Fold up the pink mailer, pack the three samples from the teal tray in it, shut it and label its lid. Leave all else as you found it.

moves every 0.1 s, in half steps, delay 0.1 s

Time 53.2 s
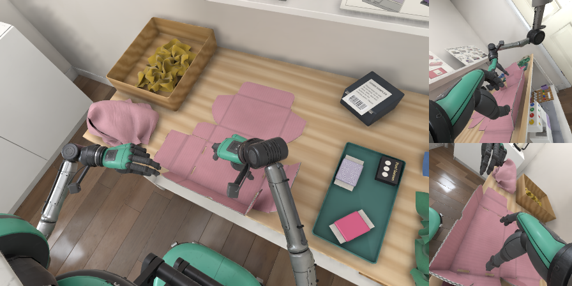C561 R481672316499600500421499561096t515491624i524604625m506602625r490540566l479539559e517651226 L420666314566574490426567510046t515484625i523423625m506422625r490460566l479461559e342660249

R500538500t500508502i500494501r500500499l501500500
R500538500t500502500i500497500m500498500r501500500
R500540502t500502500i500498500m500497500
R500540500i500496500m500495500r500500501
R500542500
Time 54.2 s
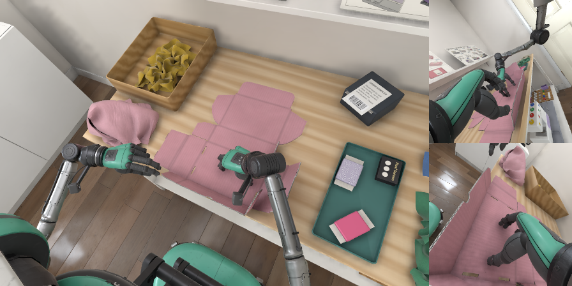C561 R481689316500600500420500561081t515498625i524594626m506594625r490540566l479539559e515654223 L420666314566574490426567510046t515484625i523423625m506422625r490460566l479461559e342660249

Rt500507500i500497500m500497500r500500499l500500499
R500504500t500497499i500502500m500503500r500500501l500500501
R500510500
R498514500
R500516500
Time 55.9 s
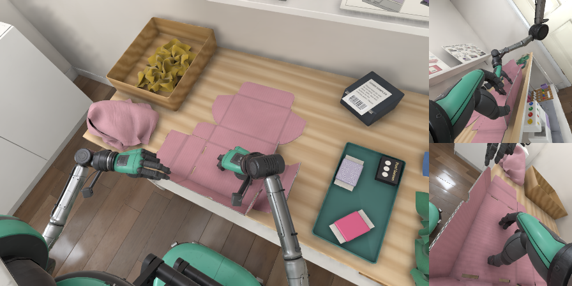C561 R481690316500600501421500561079t515499625i524595625m506591625r490540566l479539560e515654223 L427676313566574491427567510046t515484625i523423625m506422625r490460566l479461559e346662248

Rm500512501 L530498539501506506500
Rt500501500m500513501 L537484546501512510500
Rm500513500 L545484543501518512500i500501500m500501500
Rm500513500 L552488535504520514500t499499500
Rm500514500 L559492522504520514500i500502500m500502500
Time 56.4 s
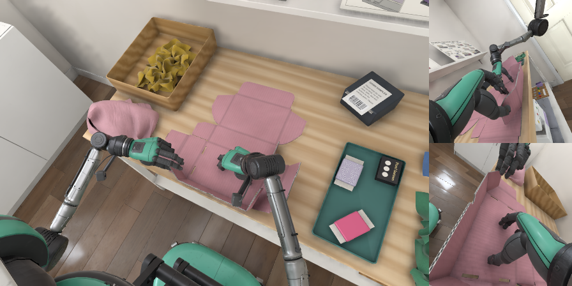C561 R481690316500600501421499561082t515499625i524595625m506596625r490540566l479539560e515654223 L437674322559580484423561520046t516484625i523423625m506423625r490460566l479461559e351662267

L561496507504520514500t499494499m500502499r500500499
L560500494505520513500t500489499i500504500m500504499r500500497l500500498
Rt499502500m500508501 L554504478505520511500t500485497i500506499m500506498l500500497
Rt500503501i500498501m500501501 L547508467505518511500t500494499i500502500m500502500r500500497
Rt500508501i500495501m500496500r500500498l500500498 L535512456505514511500t500496499i500503499m500503500r500500497l500500498
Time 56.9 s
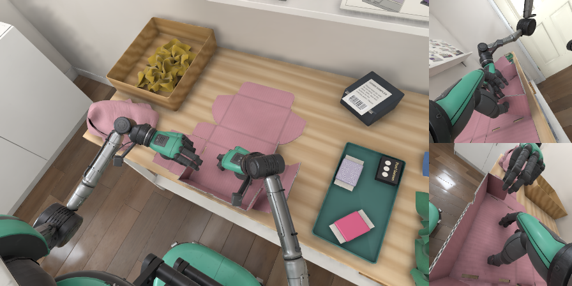C561 R481690316500600501421499561083t515499624i524595625m506598625r490540566l479539560e515654223 L450675318545587478422550536029t516473623i523429625m506429624r490460563l479461557e360661279

Rt500510501m500495500r500500497l501500497 L527516451505508510500t499506501i500500501m500500501r500500503l500500503
Rt500514501i499494501m500493501 L517522452505504510500t500501501i500501500l500500503
Rt500516501m500493501r500500497l501501497 L510516461503502508500t499505502i500499501m500499501r499500503l500500502
Rt500515501r500500497 L505482487t500503501r500500501l500500501
Rl500500498 L502444514498500498500t500503500i500498500m500499500
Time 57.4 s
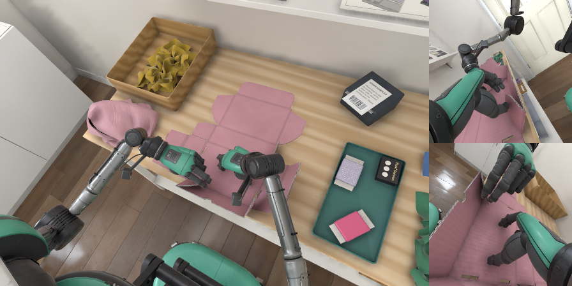C561 R481690317500600501421499561081t515498625i523592626m506597625r490540562l479540556e515654223 L454677308538590480420543542035t514479625i523428626m506428625r490460566l479461559e359661277

Rt500517501i500494500m500492500r500500497l500500498 L499422532497500494500t501502500m500499500
L498424534t501502500i500498500m500498500
Rr500500497l500501498 L496444541m500498500
Rt500515501i500496501m500496501l500501498 L493468545500498504500t500502500i500497500m500497500
Rt500511501i500497501m500498501r499501498 L490492551503498510500t500503500i500497500m500496500
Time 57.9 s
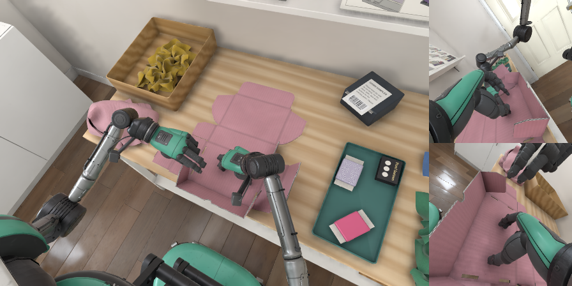C561 R481690316500600501421500561079t515499625i524592626m506593625r491540558l479540553e515654223 L453661317539590479420544541040t515481625i523426626m506426625r491460566l479461560e362657286

Rt500508500i500499500m500499500l500501499 L488506556505498511500t500501500m500498500
Rt500507500r499502500 L488512558507498513500t500504500i500496500m500496500
L486512558507498513500t500502500i500498500m500498500
Rt500506501i500500501m500499501r500501501l500500501 L486510558505498513500t500505500i500495500m500495500
Rt500505501i500501500r500500502l500499502 L486512556505498513500t500502500i500498500m500498500
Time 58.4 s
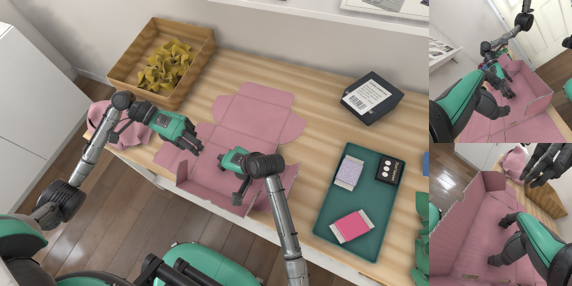C561 R481690316500600501421500561079t515499624i524592626m506594625r490542558l478541552e515654223 L449663331529594485415533542049t515485625i523421626m506421625r491460566l479461560e364652294

Rt500504501m500500501r500499503l501499503 L488512556507498513500t500506500i500495500m500495500
Rt500503500r500499503l501499503 L488512554507496511500t500504500i500496500
Rr500499503l501499503 L492508535505498508500
Ri500502500 L498504514
Rt500503501r500500502
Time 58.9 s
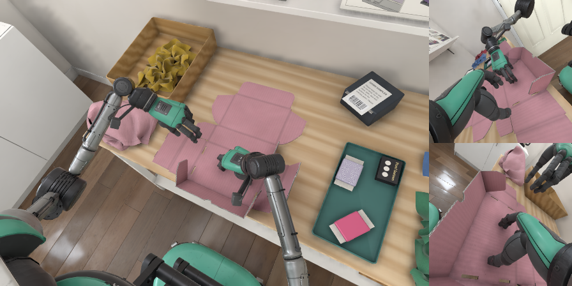C561 R481690317500600501420499561079t515498624i524592626m506593625r490541562l479540556e515654223 L446665341522597489412524542059t515490625i523416626m506416625r491460566l479461560e365648299

Rl500500501
Rt500502501r500500502l500500501
Rl500500501
Rl500500501 L504504504
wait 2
L502502504
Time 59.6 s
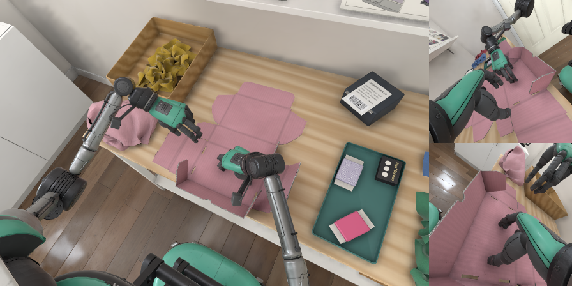C561 R481690317500600501420500561079t515498624i524592626m506593625r490541564l478539558e515654223 L446665341522597490412524542059t515490625i523416626m506416625r491460566l479461560e366648299

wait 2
Lt500501500i500499500
Lt500506501i498493501m499510498
Lt500513500i495486500m499530481
Lt500518499i494484499m499537462
Lt501516498i494486498m500528457
Lm500510471
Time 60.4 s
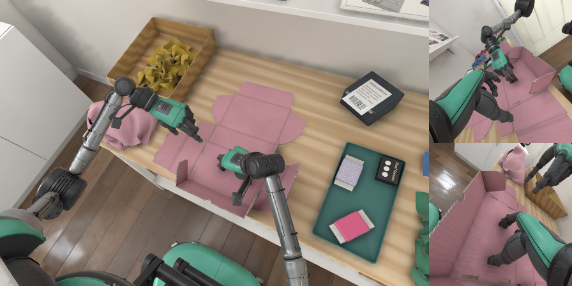C561 R481690317500600501420500561079t515498624i524592626m506593625r490541564l478539558e515654223 L446665341522597490412524542068t515508624i518398625m505454590r491460566l479461560e366648299

Lm501503488
Lm501501494
Lm501501496
L501506508t499496501i499501500
L502512516500498502500t499497501
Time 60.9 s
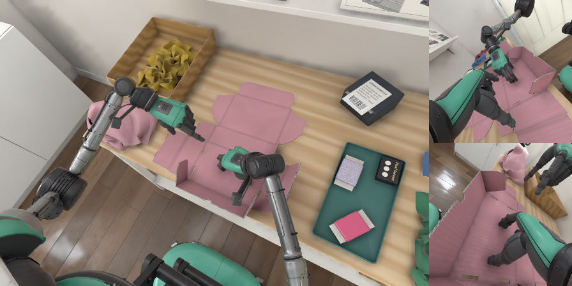C561 R481690317500600501420500561079t515498624i524592626m506593625r490541564l478539558e515654223 L446665341522597490412524542070t516511623i516397625m506456575r491460566l479461560e366648300

L502516522500496504500t500495501i500501500
L503516526500496504500t500492502i500504501m500500499r500500499l500500499
L503516526500496504500t500497501i500499500r499500500l501500500
L505516524502496504500t500495501i500502500
L505518524502496504500t500485502i500512502m500500498r500500498l500500498
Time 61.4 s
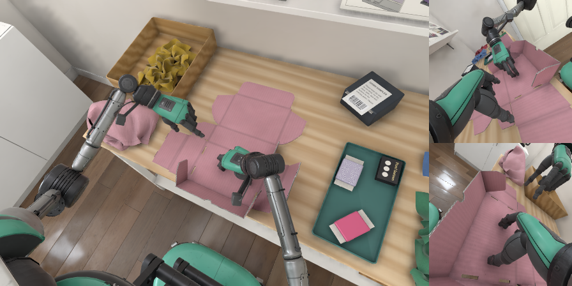C561 R481690317500600501420500561079t515498624i524592626m506593625r490541564l478539558e515654223 L447669347519598491410521539060t515504625i515403626m506456574r490460566l479461559e368647301

L503518526t500499499i500500499m500500501r500500501l500500501
L503516526500498504500t500502499i500495498m500500501r500500501l500500501
L503516524500496504500t500505498i500490497l500500501
L503516524502496504500t500500499i500499498
L503518526502496504500t500498499i500502498
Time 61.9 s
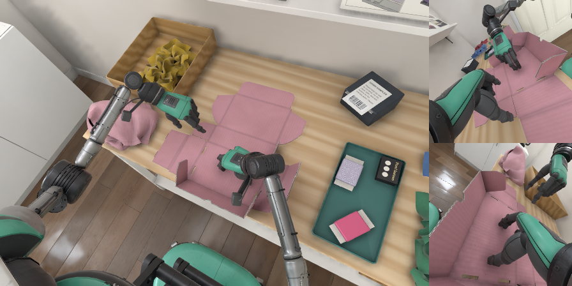C561 R481690317500600501420500561079t515498624i524592626m506593625r490541564l478539558e515654223 L447673353516598493409518537054t515501625i515406627m506456574r490460566l478461560e371645303

L503518526502496504500t500496500
L503516526502496504500t500496498i500502497
L503518524502496504500t500494495i500504494
L505518524500496504500t500494493i500505493
L504518522500496504500t500496493i500504492
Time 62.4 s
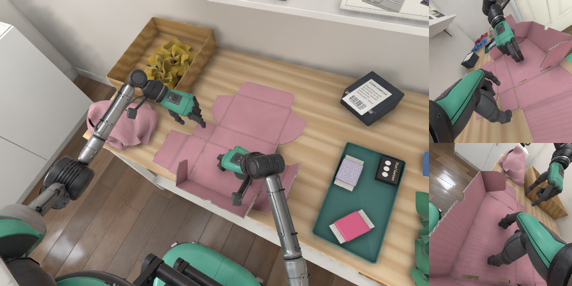C561 R481690317500600501420500561079t515498624i524592626m506593625r490541564l478539558e515654223 L447678359513599495407514534042t515493620i515415620m506456574r490460566l478461560e374643306

L502518520t500496492i500503493
L502524518502498502500t500491498i500508499m500500499r500500499l501500499
L502528514t499498496i499501497m499500500r500500499l501500500
L503534510t500496493i500503493m499500500r500499500
L503536506m500500501r500500501
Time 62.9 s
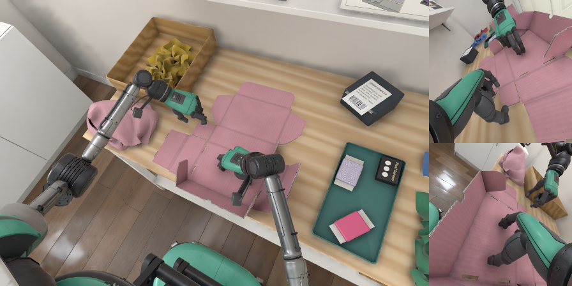C561 R481690317500600501420500561079t515498624i524592626m506593625r490541564l478539558e515654223 L447684362512599496406513533033t515486612i515420613m506456574r490460566l479461559e377642306

L502530502t501498496i501502496
L500518502t501494499i501506499m501500498r500500498l500500499
Lt500499499i500501499m500500499r500500499l499500500
L500502502t500497499i500503499m500500499l500500499
Lt500502499i500497499m500500501r500500501l500500501
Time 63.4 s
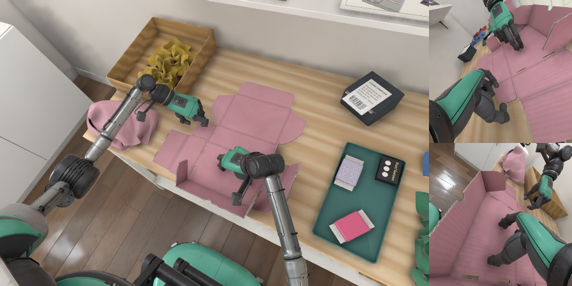C561 R481690317500600501420500561079t515498624i524592626m506593625r490541564l478539558e515654223 L448688362512599496406513533026t516482607i516424608m506456573r490460565l478461559e377643306

L502510502i500498500
L504528502t500502500
L504532502
hold
hold
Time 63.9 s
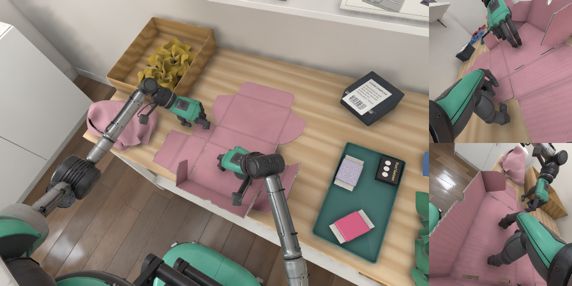C561 R481690317500600501420500561079t515498624i524592626m506593625r490541564l478539558e515654223 L448692362512599496406513533029t516483607i516422608m506456574r490460566l478461560e378644305

L502502502
hold
L502504502
L502508502
L502512502
L500514502
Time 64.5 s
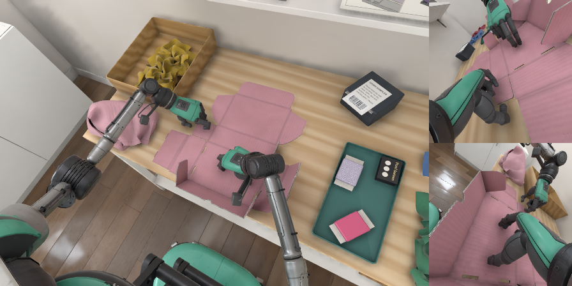C561 R481690317500600501420500561079t515498624i524592626m506593625r490541564l478539558e515654223 L448693362512599496406513533029t516483607i516422608m506456574r490460566l478461560e379644305

L500514502
L500514502
L500502502
hold
hold
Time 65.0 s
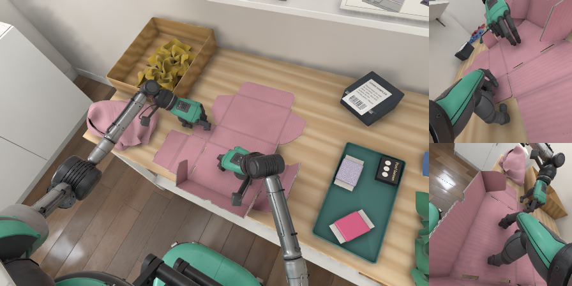C561 R481690317500600501421500561079t515498624i523592626m506593625r490541564l478539558e515654223 L448694362512599496406512533029t516483607i516422608m506456574r490460566l478461560e379644305

hold
hold
hold
L506502501
R504528496 L512502499t500501500
L514502496
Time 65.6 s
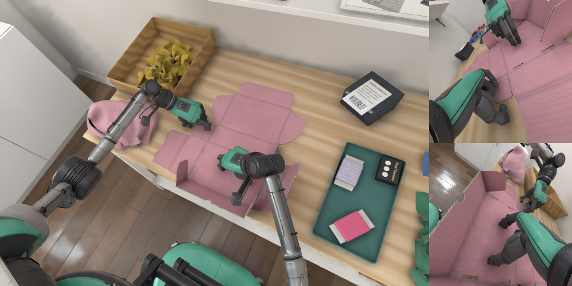C561 R481690317500600501420499561079t515498624i524592626m506593625r490541564l478539558e515654223 L449694362512599496406513533029t516483607i516422608m506456574r490460566l478461560e379644305

L513502495
L513502495
L514502496
hold
Lt500499500
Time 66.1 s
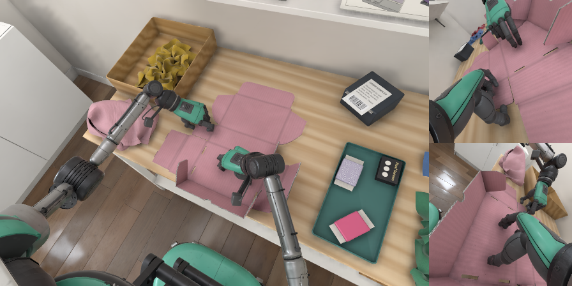C561 R481690317500600501421499561079t515498624i524592626m506593625r490541564l478539558e515654223 L451694361512599496406512533031t516485607i516422608m506456574r490460566l478461560e380644305

Lt500498499
hold
L506502499t500497499
L508492499
L512478497
L514470496
L515468494t501496498
L519466494
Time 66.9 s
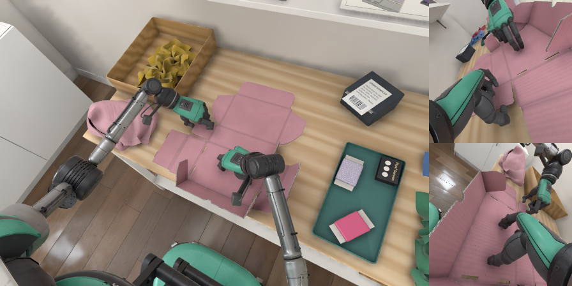C561 R481690317500600501421499561079t515498624i524591626m506593625r490541564l478539558e515654223 L452688360512599496406512533031t515485608i516422608m506456574r490460566l478461560e379644305

L523466491
L529468487498500500500t501496498
L527476487
L506494499
L481514512
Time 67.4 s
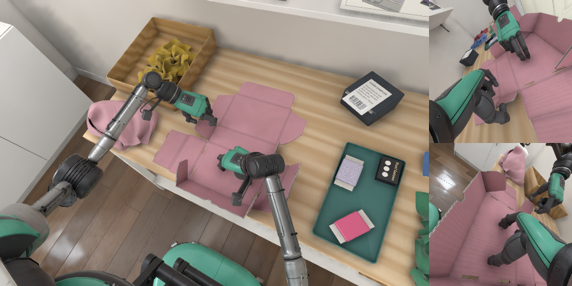C561 R481690317500600501421499561079t515498624i523592626m506593625r490541564l478539558e515654223 L456681358511599496406512533027t516481606i516422608m506456574r490460566l478461560e380643306

L468536520
L470550519t500502501
L483556512497500490500t499503501
L498548502494500485500
L517528492495500489500
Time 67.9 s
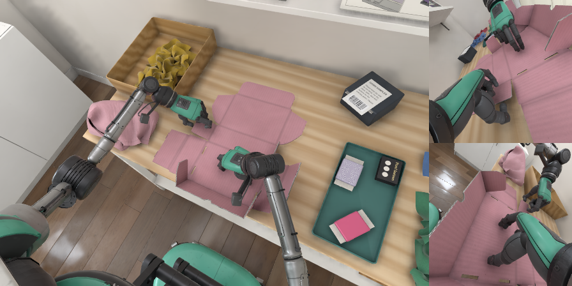C561 R481690317500600501421500561079t515498624i524592626m506593625r490541564l478539558e515654223 L450692361517598493407519532028t516483607i516422608m506456574r490460566l478461560e379644305

L533506486
L535482486
L529464489
L531458487
L536462484
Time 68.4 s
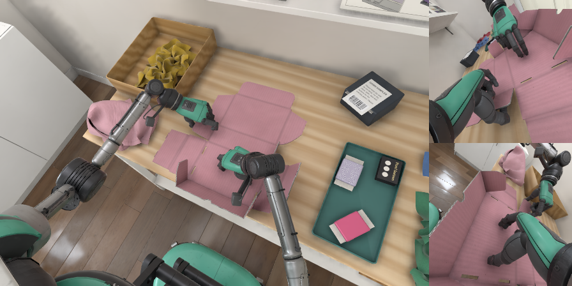C561 R481690317500600501421500561079t515498624i524592626m506593625r490541564l478539558e515654223 L458686357519598493407520532029t516483607i516422608m506456574r490460566l478461560e381645304

L544472481
L550480478
L552494476
L552506476
L548520477
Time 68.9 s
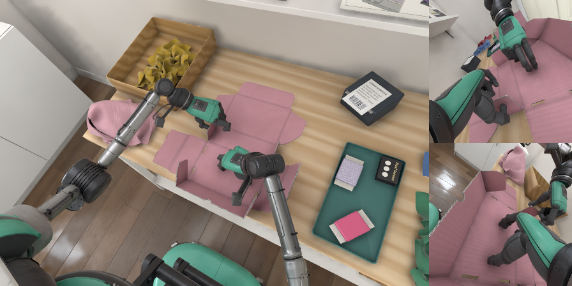C561 R481690317500600501421500561079t515498624i524592626m506593625r490541564l478539558e515654223 L470682351519598493408520532029t516484607i516422608m506456574r490460566l478461560e387646303

L544530479
L534536484
L525534491i500503500
L506516503t500497499i500503499l501500499
L491494511t501492499i501507498m500500497r500500497l501500497
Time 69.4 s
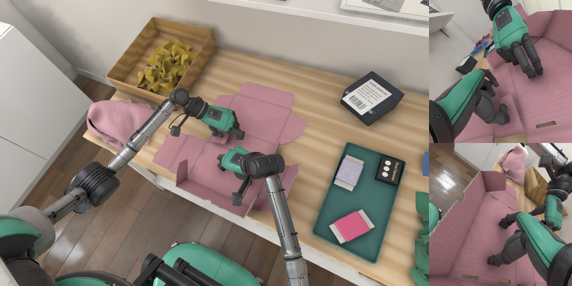C561 R481690317500600501421500561079t515498624i524592626m506593625r490541564l478539558e515654223 L477689347519598492408520532027t516483606i516425607m506456574r490460566l479461560e392647301

L484482518t501485497i502513496
L482480518t501485496i502514495m500500497r500500497
L482480520t502483494i503515494m500500497r500500497l501500497
L480484518500502502500t502488497i502510498m500500497r500500497
L480490518503506506500t501496501i500503502m500500497r500500497
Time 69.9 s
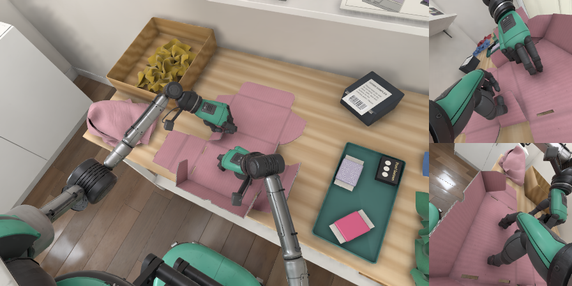C561 R481690317500600501421500561079t515498624i524592626m506593625r490541564l478539558e515654223 L472684351519598493408520533000t518462601i520443601m506456569r490460561l479461555e389645303

L478496519503510510500t500512506i498492507m500500505r500500505l500500504
L476500519503512512500t499512505i497490506m500500503r500499504l499499504
L474506521505512511500t499507503i498495505m500500505r500499505l500500504
L472508523505512511500t500498499i500504500r500500501l500500501
L470510523504512514500t500495498i501509498m499500500r500500499l500500499
